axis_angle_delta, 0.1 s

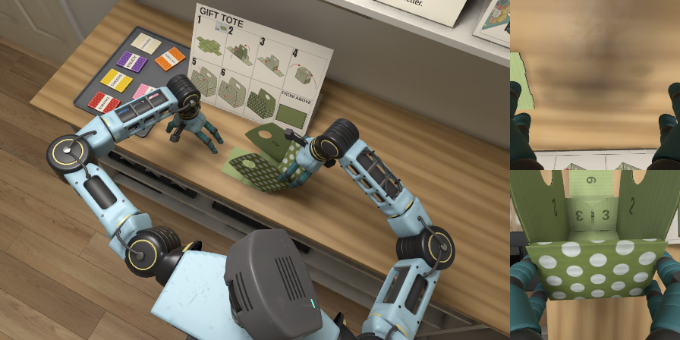R 455 71 960, 2 35 -94, 100 -1 2, 105, tips 18 -57 131, 19 63 130, -19 62 131, -19 -56 132. L 444 391 868, 0 0 -100, 0 100 0, 112, tips 19 78 123, 19 -78 123, -19 -78 124, -19 78 124. Base. Camera -18 -29 1929, 38 18 -91, 45 -89 1

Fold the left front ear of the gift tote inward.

right position: -0.1 -4.3 -2.3; rotation: 1.00 0.02 0.00 16.3; gripper: 9.0; thumb: 0.0 3.3 0.2; index: 0.0 -5.7 -0.1; middle: 0.0 -5.7 -0.3; ring: 0.0 5.5 -0.7
left position: 0.0 -0.4 0.2; rotation: 0.98 -0.19 -0.04 0.2; thumb: 0.0 -0.1 0.0; index: 0.0 0.1 0.0; middle: 0.0 0.0 0.0; ring: 0.0 0.0 0.0
base: 0.0 0.0 0.0
